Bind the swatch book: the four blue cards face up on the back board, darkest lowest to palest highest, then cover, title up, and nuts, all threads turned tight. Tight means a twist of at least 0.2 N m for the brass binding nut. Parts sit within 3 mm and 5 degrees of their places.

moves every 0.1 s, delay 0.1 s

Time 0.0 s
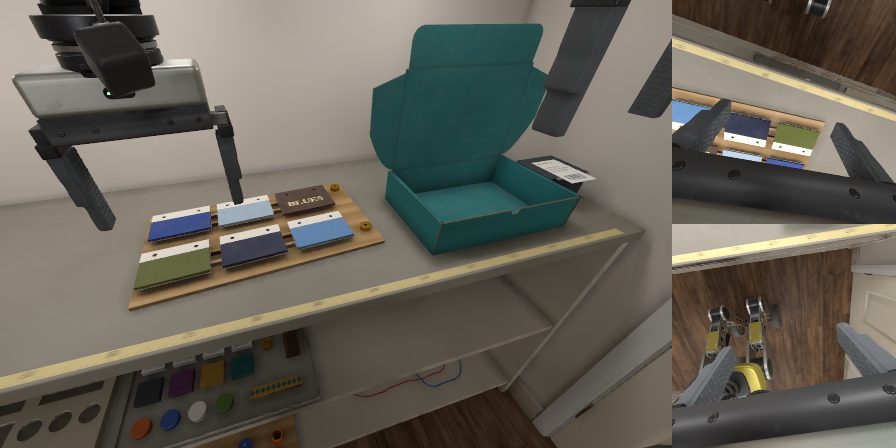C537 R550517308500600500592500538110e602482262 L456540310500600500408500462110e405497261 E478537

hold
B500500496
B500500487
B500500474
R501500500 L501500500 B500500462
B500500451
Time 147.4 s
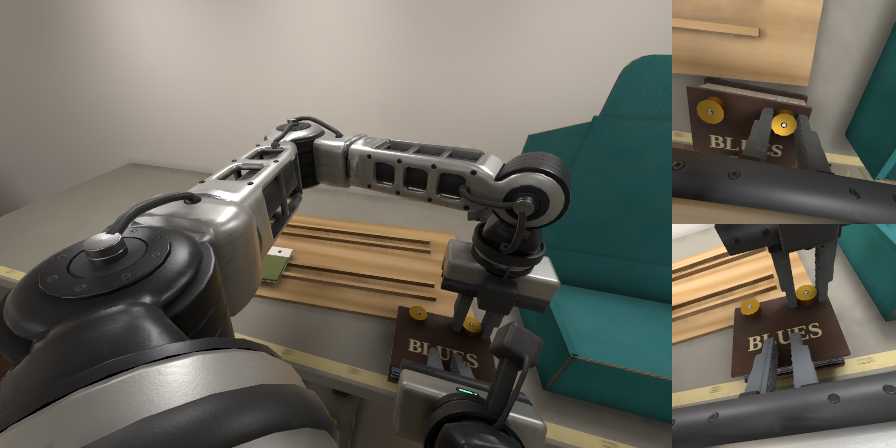C534 R531584301524556579596501471016e586546232 L544585312500600500591500458025e483536350 E557534

L500501500500558500500
L500501500500558500500
L500501500500557500500
L500501500500557500500
L500501500500558500500
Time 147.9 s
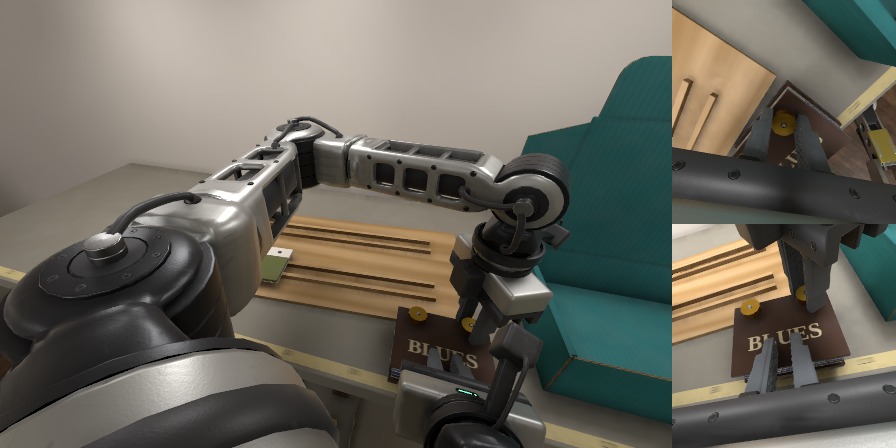C534 R531584301524556579596501471016e586546232 L544586312500600500515500401025e483536350 E557534

L500501500500558500500e500499500
L500501500500557500500
L500501500500557500500
L500501500500557500500
L500501500500557500500
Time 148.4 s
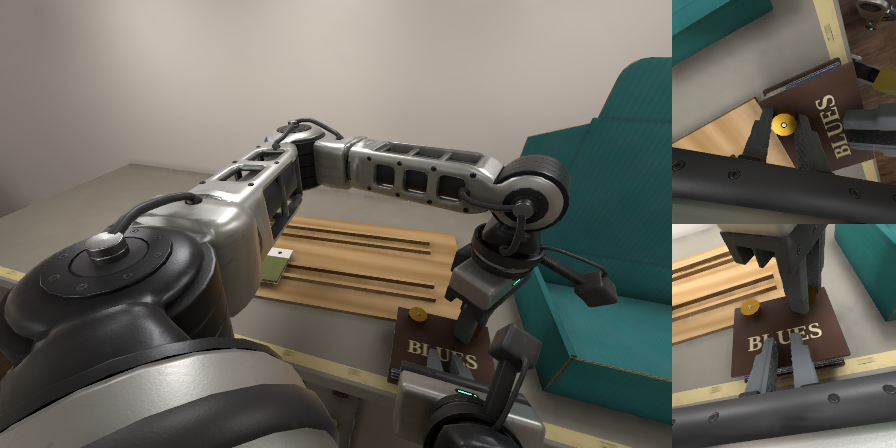C534 R531585301524556579596500471016e586546232 L544586312500600500413500450025e483537350 E557534

L500501500500558500500e500498500
L500501500500558500500
L500501500500557500500
L500501500500557500500
L500501500500557500500
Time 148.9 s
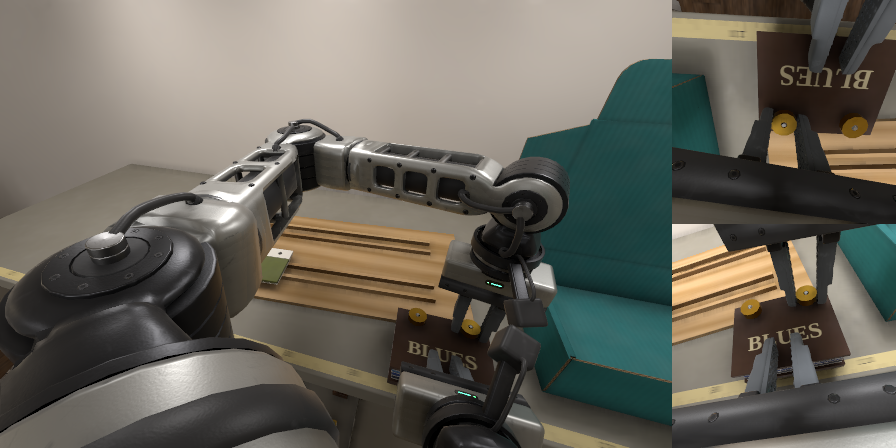C534 R531585301524556579596500471016e586547232 L544587312500600500416500554025e483537350 E557534

L500501500500557500500
L500501500500558500500e500498500
L500501500500558500500
L500501500500551500500
L500501500500541500500
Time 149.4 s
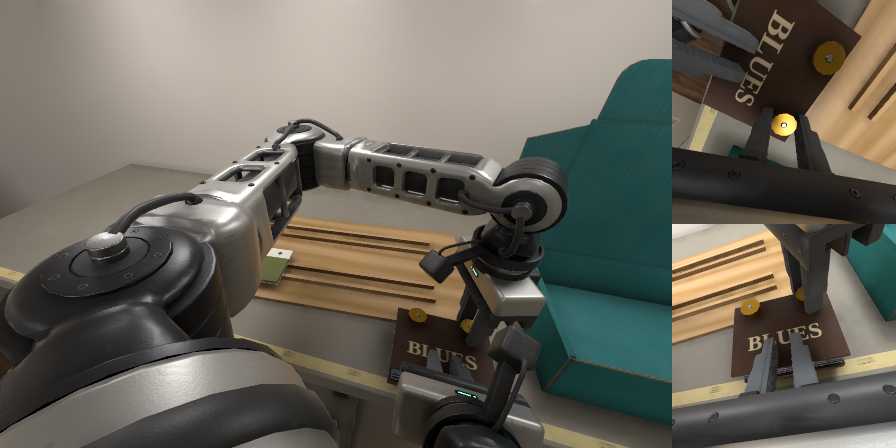C534 R531585301524556579596500471016e586547232 L544587312500600500508500600025e483537350 E557534

L500501500500527500500
L500501500500512500500
hold
hold
L500501500500500500511
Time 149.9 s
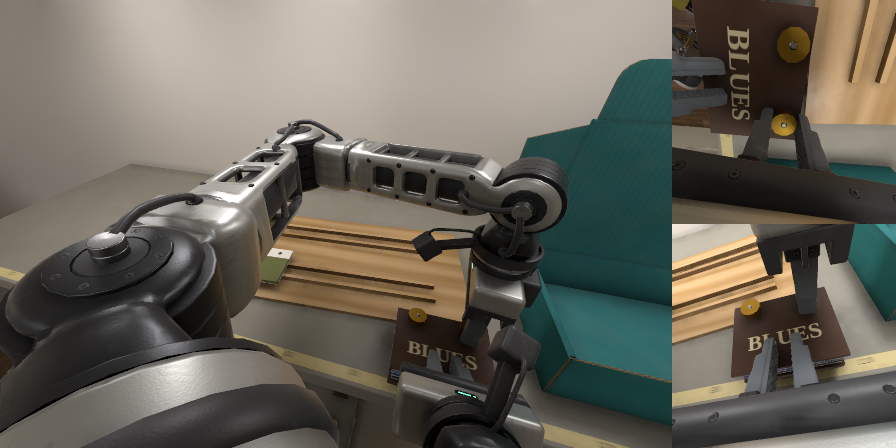C534 R531585301524556579596500471016e586547232 L544587312500600500540500592025e483537350 E557534

hold
hold
hold
L501500501500497500500
L501500501500486500500
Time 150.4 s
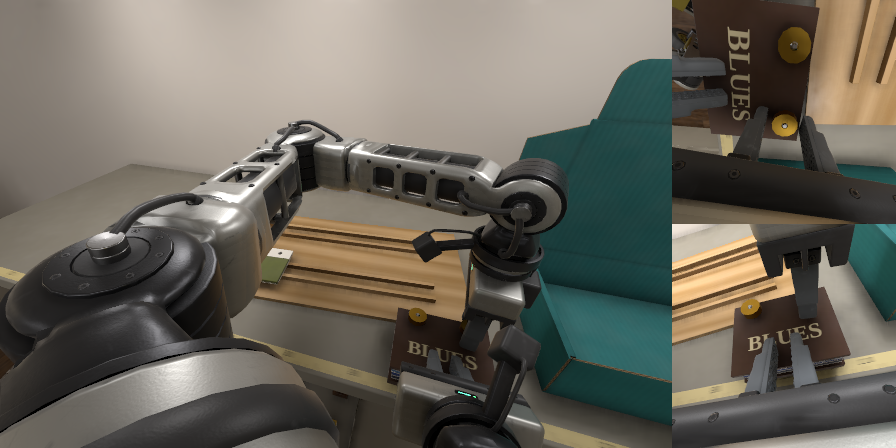C534 R531585301524556579596500471016e586547232 L544587312500600500540500592036e483537350 E557534

L500500501500473500500
L500500500500459500500e501496500
L500500500500448500500
L500500501500444500500
L500500501500443500500
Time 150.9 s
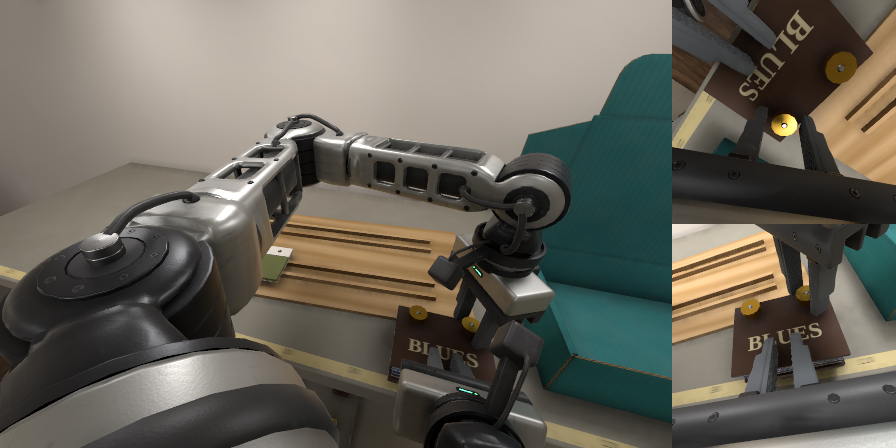C534 R531584301524556579596501471016e586546232 L544585312500600500471500596036e483535350 E557534

L500501500500442500500
L501500500500443500500
L500500500500443500500
L500501500500443500500e500499500
L500501500500443499500
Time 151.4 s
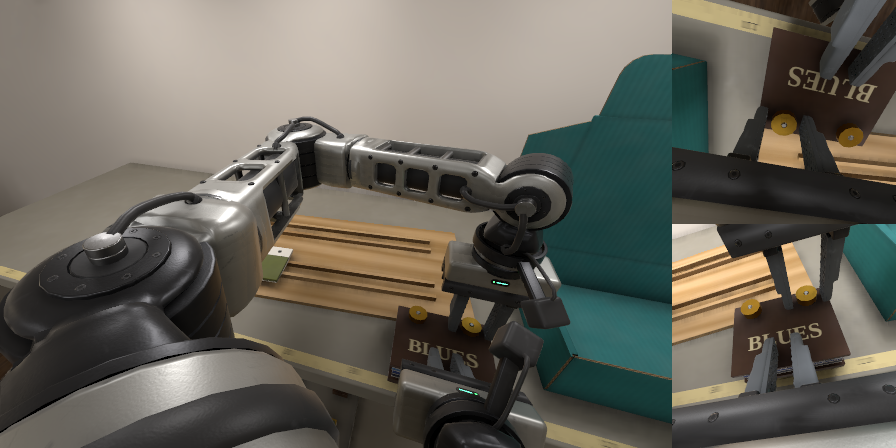C534 R531584301524556579596500471016e586546232 L544586312500600500402500518036e483536350 E557534

L501500501500442499500
L500500501500442500500
L500500500500443500500e501497500
L500500500500443500500
L500500500500443500500
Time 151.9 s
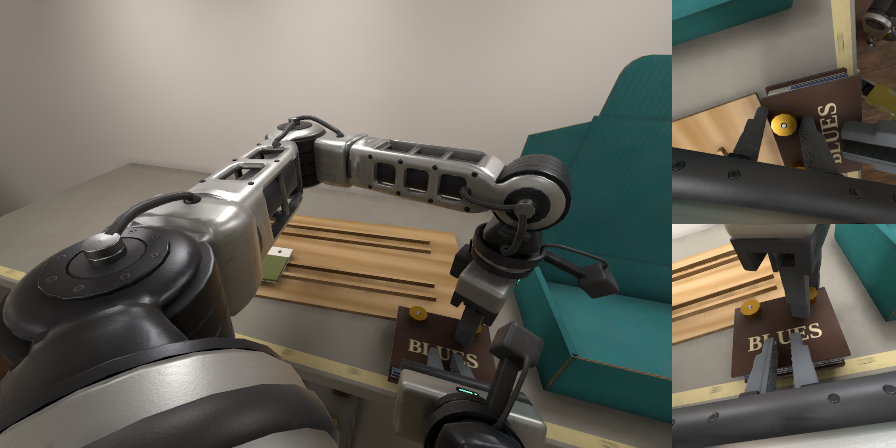C534 R531584301524556579596501471016e586546232 L544585312500600501438500421036e483535350 E557534

L500500501500443500500
L501501500500443499500
L501501500500442499500
L500500500500442500500e500499500
L500500501500443500500
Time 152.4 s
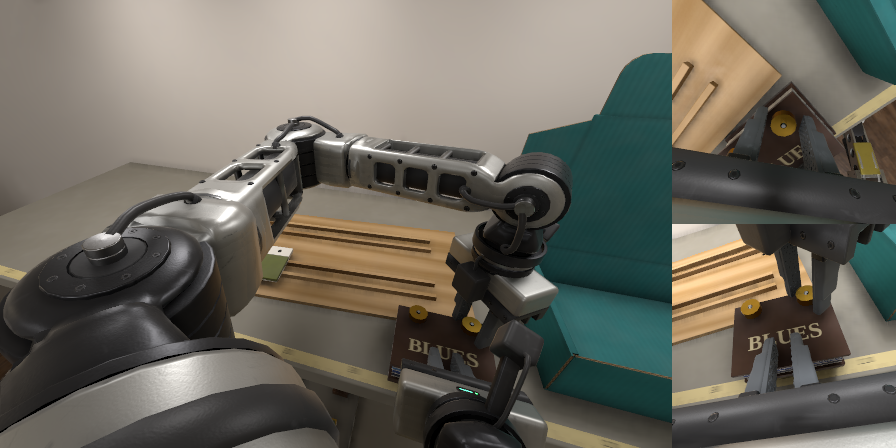C534 R531584301524556579596500471016e586546232 L544586312500600500542500409036e483536350 E557534

L500501500500443500500
L500501500500443500500
L500500500500443500500e501496500
L500500501500443500500
L500500501500444500500
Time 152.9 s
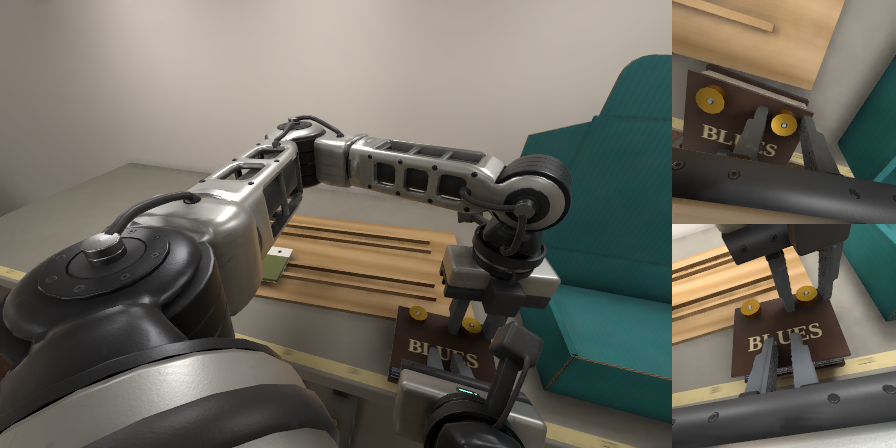C534 R531584301524556579596501471016e586546232 L544586312500600500600500495036e483535350 E557534

L500500500500453500500
L500500500500466500485
L500500500500482500500
L500501500499494500500
hold
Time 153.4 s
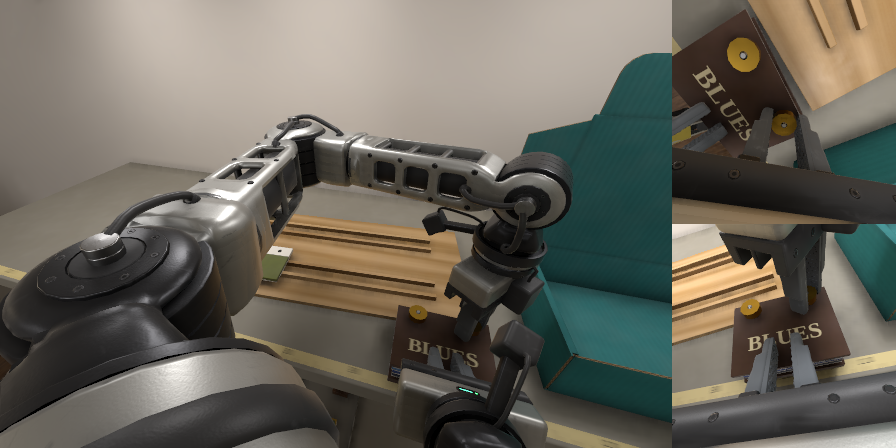C534 R531584301524556579596501471016e586546232 L544585312500600500583500556025e483535350 E557534

L500501501500502500495
L500501501500513500500
L500501501500526500500
L500501501500540500500
L500501500500550500500
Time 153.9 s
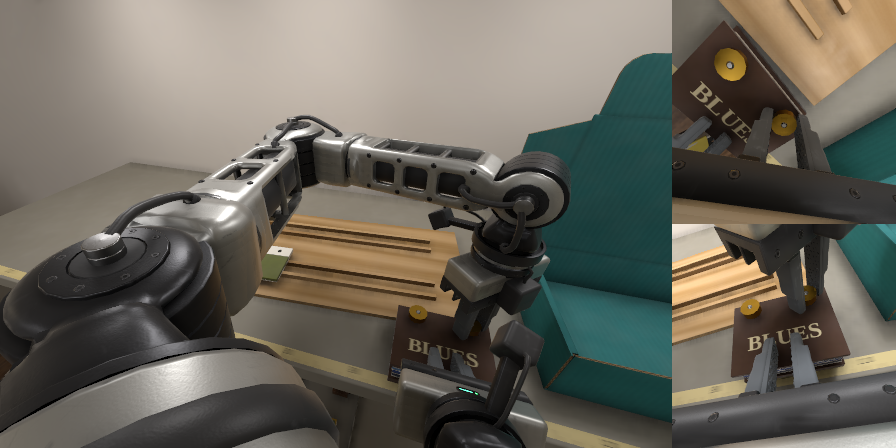C534 R531584301524556579596501471016e586546232 L544585312500600500595500531025e483536350 E557534

L500501500500554500500e500497500
L500501501500555500500
L500501501500556500500
L500501501500555500500
L500501501500555500500
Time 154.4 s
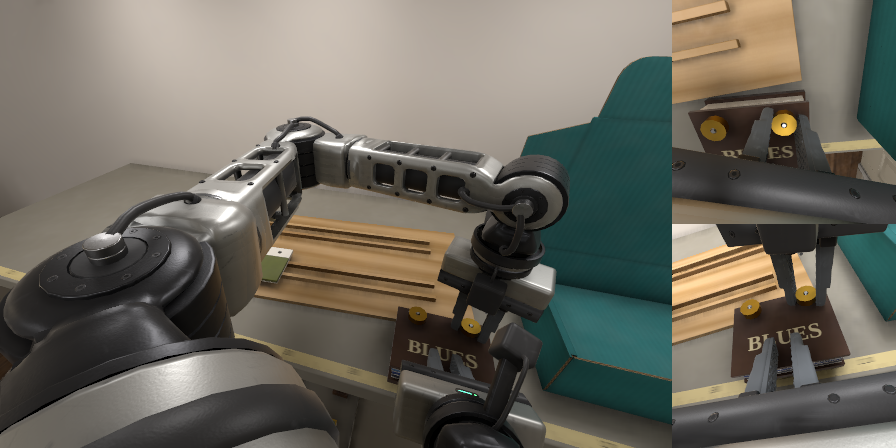C534 R531585301524556579596501471016e586546232 L544586312500600500575500434025e483536350 E557534

L500501500500555500500
L500501500500555500500
L500501500500556500500e500498500
L501501501500556500500
L501500501500555500500
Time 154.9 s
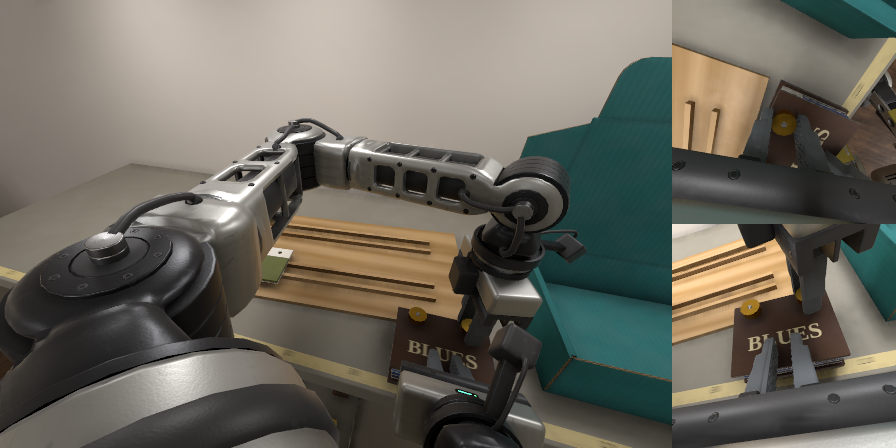C534 R531585301524556579596500471016e586547232 L544587312500600500480500402025e483537350 E557534

L501500500500555500500
L501500500500556500500
L501500500500556500500e499497501
L500500500500556500500
L500500500499556500500
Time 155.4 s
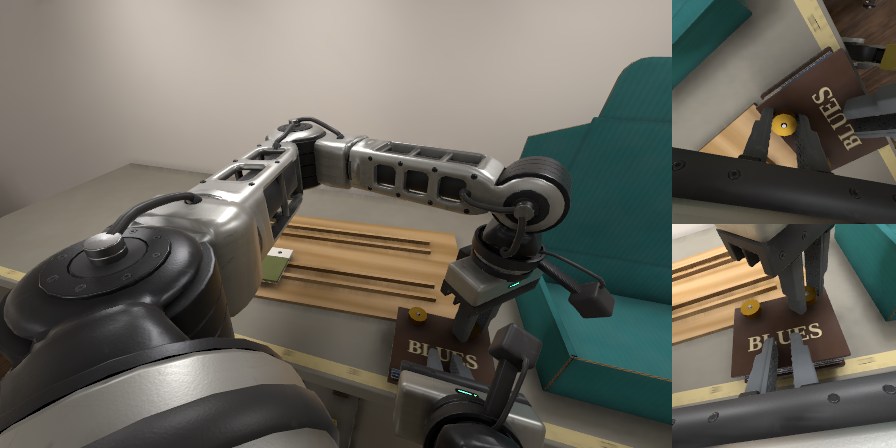C534 R531584301524556579596501471016e586546232 L544586312500600501405500468025e483536350 E557534

L500500501499556500500
L500500501500556500500
L500500501500554500500
L500500500500545500500
L500500500500534500500e500498500
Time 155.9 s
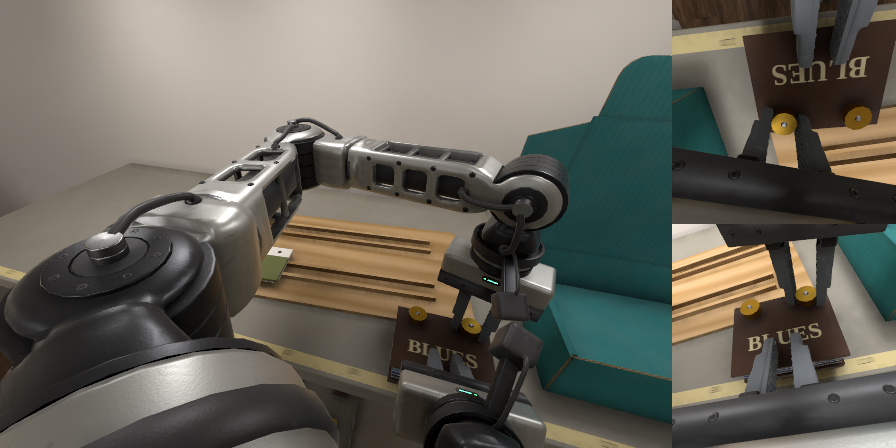C534 R531584301524556579596501471016e586546232 L544586312500600500423500564025e483537350 E557534

L500501500500519500500
hold
hold
L500501500500512500500
L500501500500525500500
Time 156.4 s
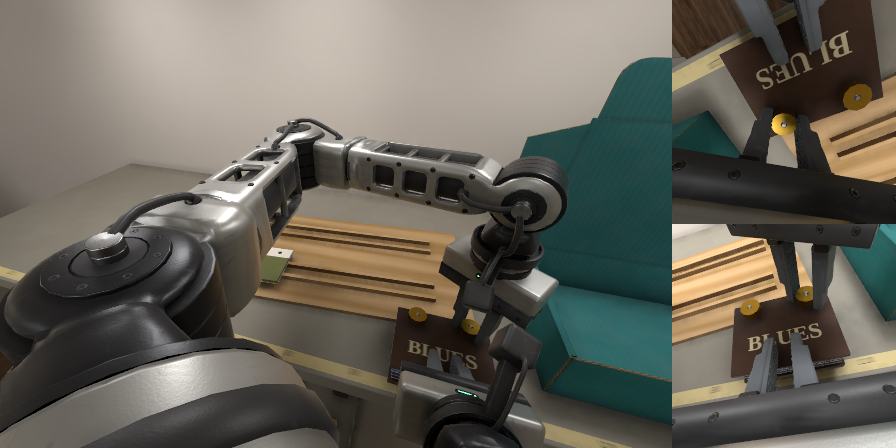C534 R531585301524556579596501471016e586546232 L544587312500600500442500581025e483537350 E557534

L500500500500537500500
L500500501500544500500
L500500501500539500500
L500500501500530500500
L501500501501517500500
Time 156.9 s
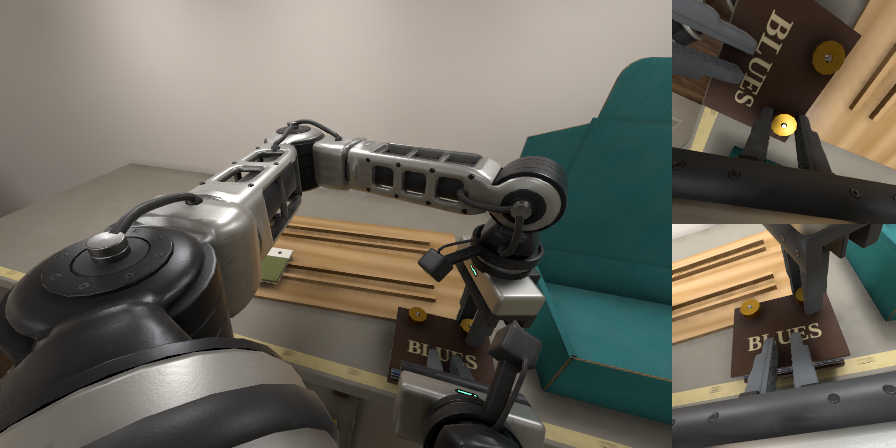C534 R531585301524556579596501471016e586546232 L544587312500600500505500600025e483537350 E557534

hold
hold
L500501500500500500525
hold
hold
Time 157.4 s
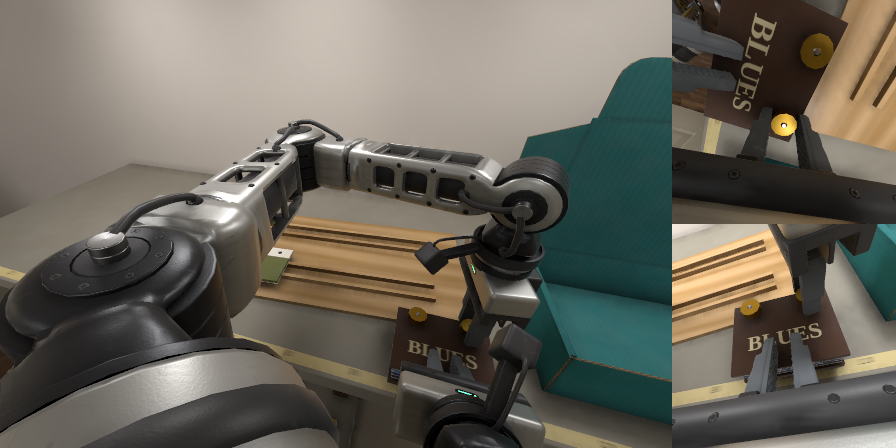C534 R531585301524556579596501471016e586547232 L544587312500600500515500599043e483537350 E557534

hold
R500504499 L500498501e500496500
R500494498 L500488501e501491500
R499482496 L500477500
R497471488 L497467498
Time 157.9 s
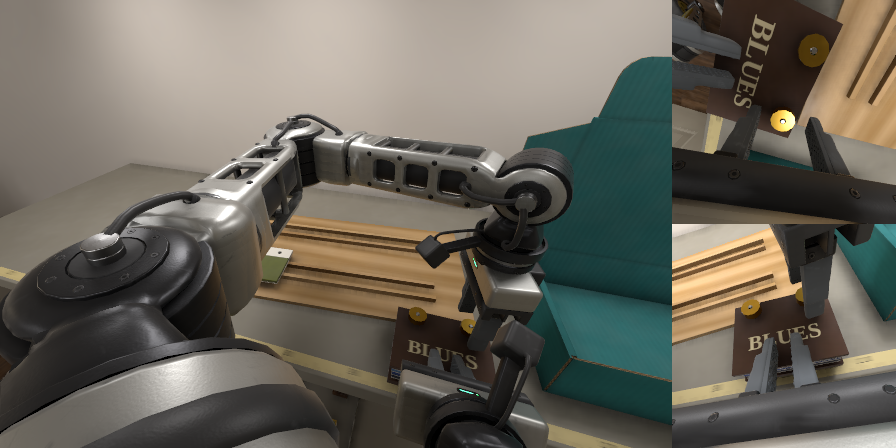C534 R531584300523557579596500471016e586546232 L544584312500600500515500599050e483535350 E557534

R494468479 L491462495
R494473479e500481502 L481466491
R495480484e499477503 L473473487
R497489491e499484502 L473481488
L478487490
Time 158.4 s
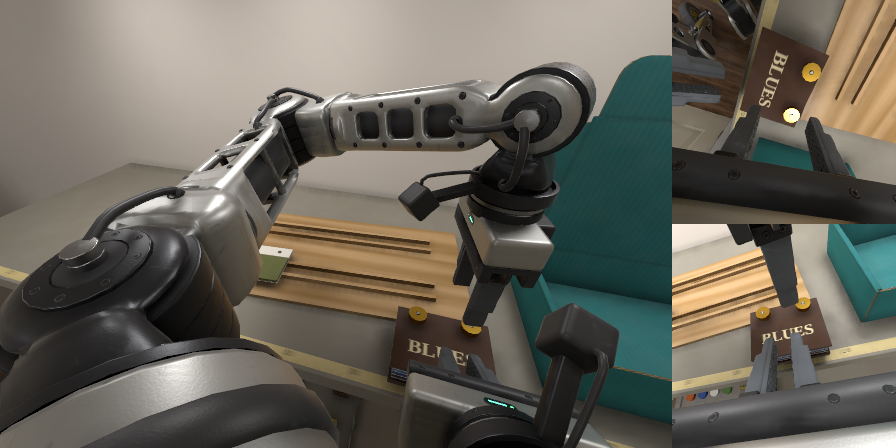C534 R529568291523557579596500471016e586535233 L535565308501600500515500599050e480528350 E557534

L488493495
hold
hold
L500501499
hold
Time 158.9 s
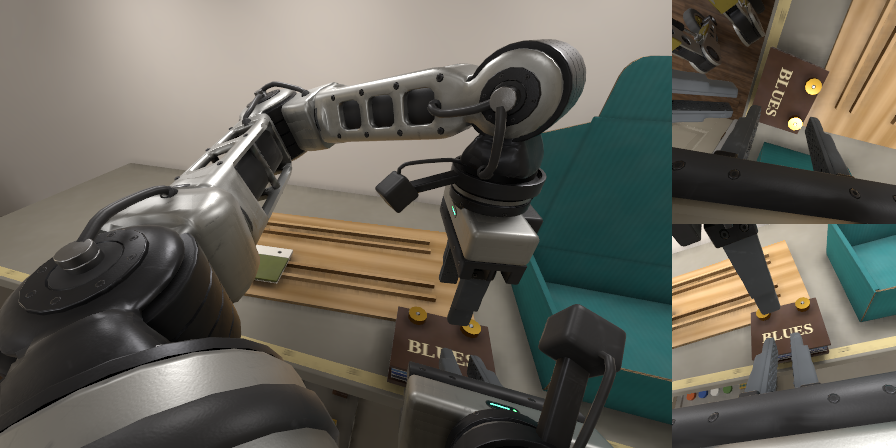C534 R529568291523557578596500471016e586534233 L531563306500600500515500599050e477526350 E557534

hold
hold
hold
hold
hold
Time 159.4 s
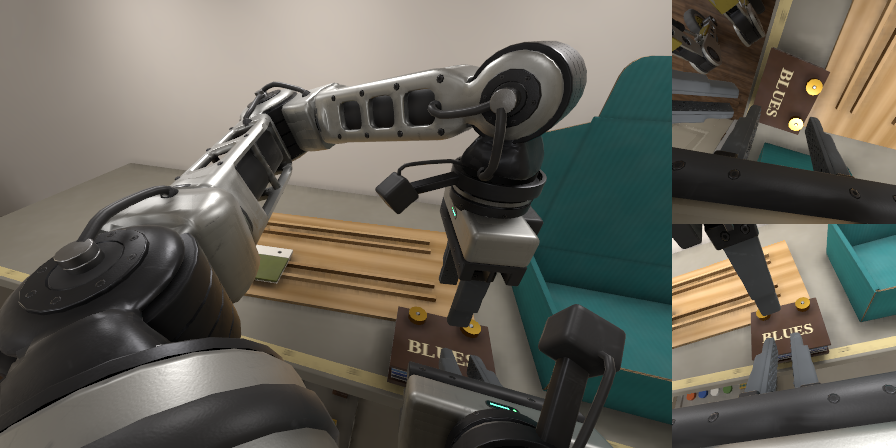C534 R529568291523557578596500471016e586534233 L531563306500600500515500599050e477526350 E557534

hold
hold
hold
hold
hold
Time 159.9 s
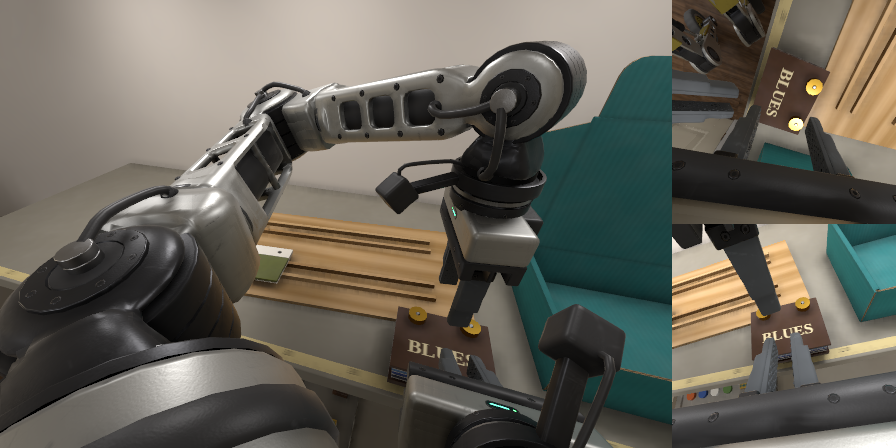C534 R529568291523557578596500471016e586534233 L531563306500600500515500599050e477526350 E557534

done
